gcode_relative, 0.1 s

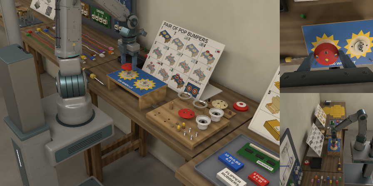R 412 69 110, 0 0 -100, -1 -100 0, 71. Base. Camera -474 -1010 821, 56 63 -53, 75 -66 1

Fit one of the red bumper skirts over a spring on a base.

G91 G1 X0.0 Y0.6 Z-1.6 A0.0 B0.0 C0.0 S66.4
